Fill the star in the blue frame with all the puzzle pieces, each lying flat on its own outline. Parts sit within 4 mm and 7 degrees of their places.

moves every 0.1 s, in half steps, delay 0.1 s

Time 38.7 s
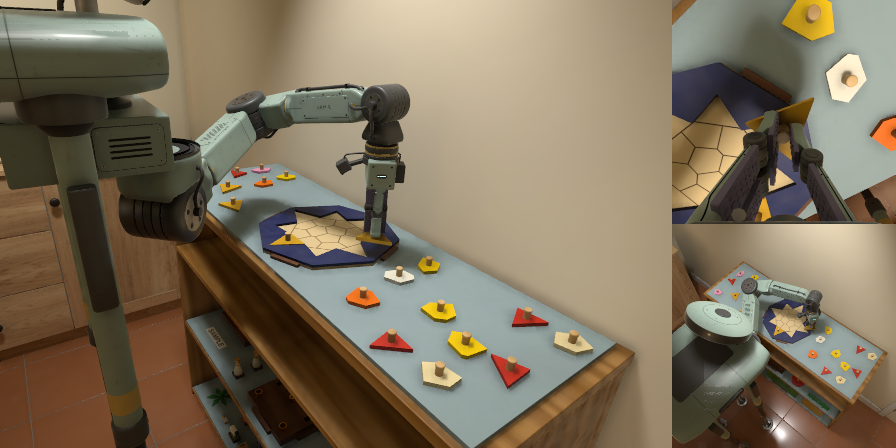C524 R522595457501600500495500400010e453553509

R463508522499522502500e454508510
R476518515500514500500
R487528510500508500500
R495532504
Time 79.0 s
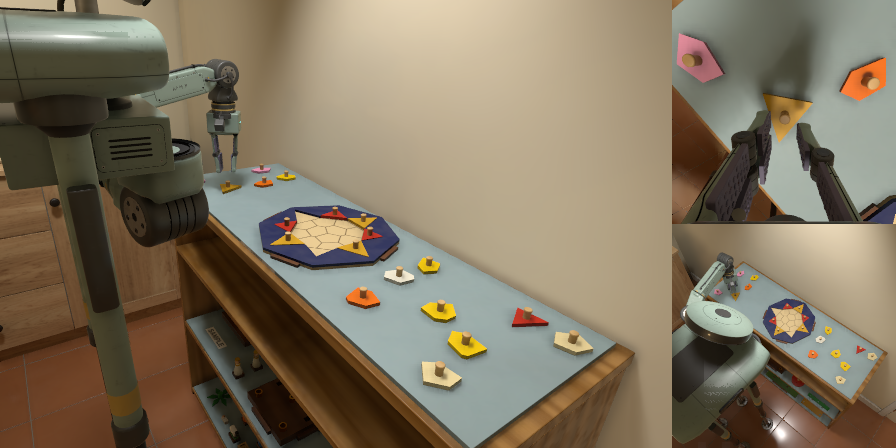C524 R427595553500600499600500506026e368554487

hold
R503518500
R504534498
R502544497
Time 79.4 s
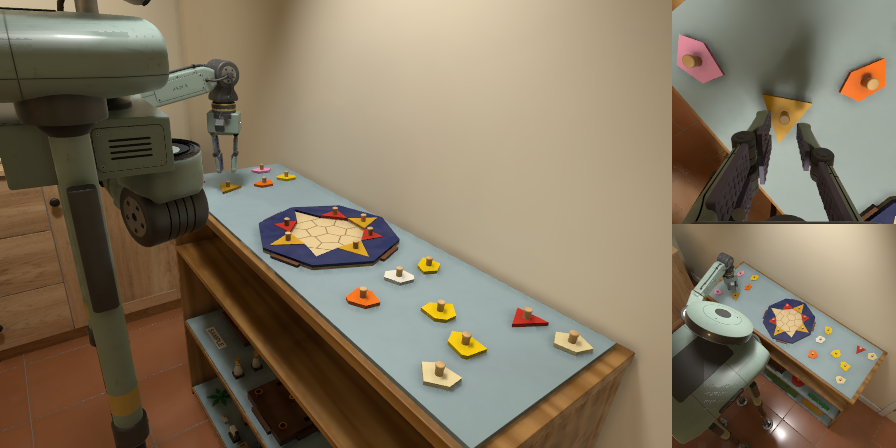C524 R427597553500600500600500506026e368555487

R501544498
R500534500
R500522500500500500474
R500510500
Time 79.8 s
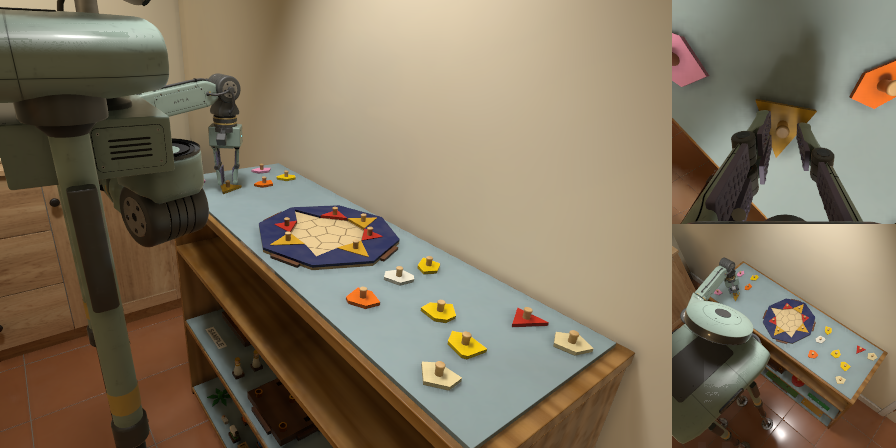C524 R428605552500600500600500506026e367560488

R500504500
hold
hold
hold
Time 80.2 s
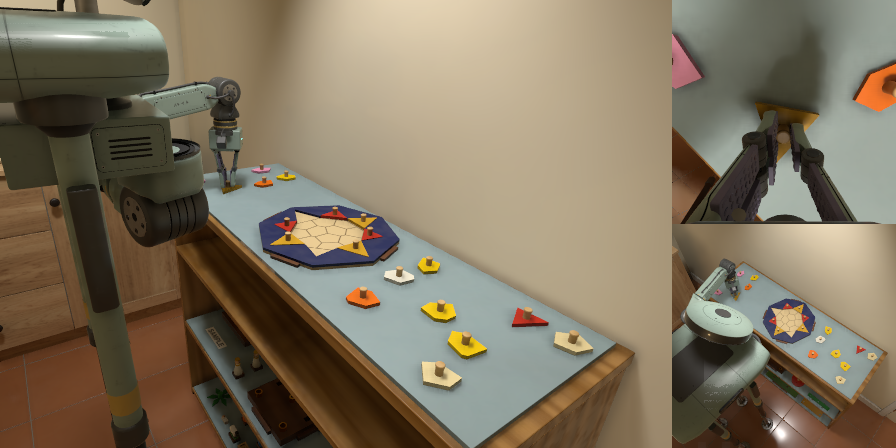C524 R428607552500600500600500506011e366560488

hold
hold
R498502499e498494496
hold
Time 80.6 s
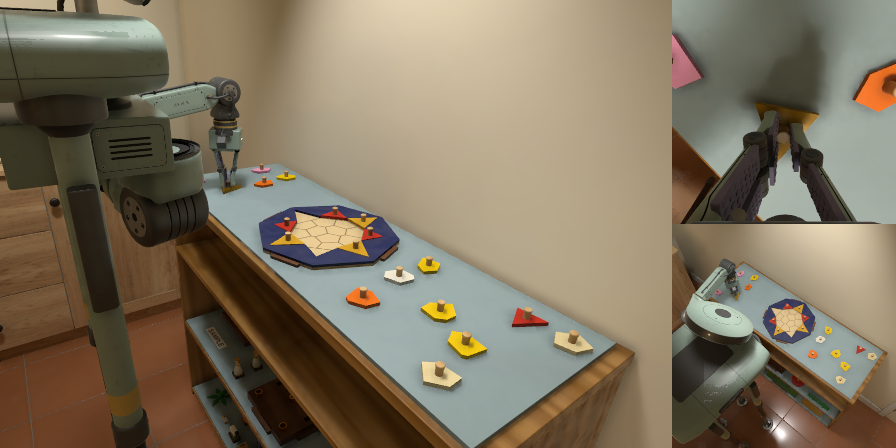C524 R428607552500600500600500506010e366560488

hold
hold
R500486500
R501472498500502500500
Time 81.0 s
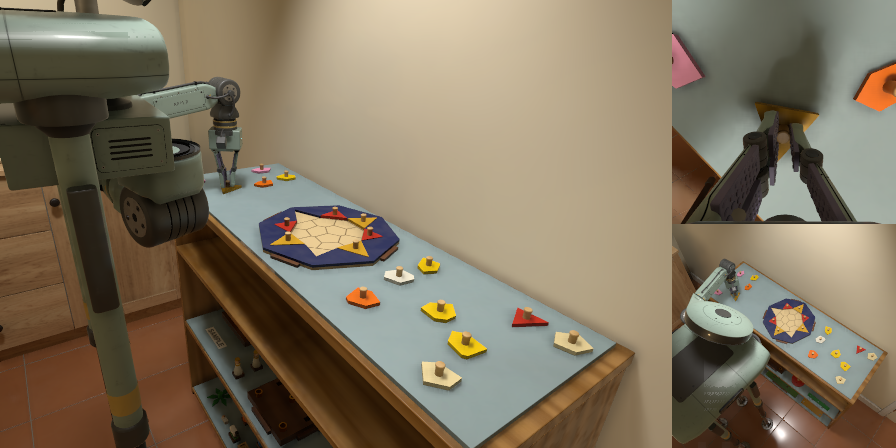C524 R428606552500600500600500506010e366560487

R506458495500508500500
R514454488500516500500
R527460478500532500500e507478500
R538470466500548500500e507480500
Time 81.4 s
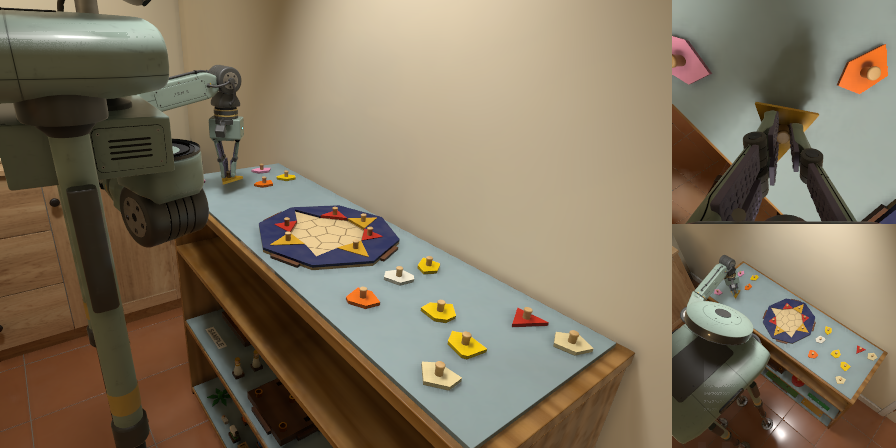C524 R430598550500600500600500497010e367557487

R551484456500562500500e508472499
R563496447498574499500e512480504
R569500442498580499500e515498514
R568500444498580499500e517512521
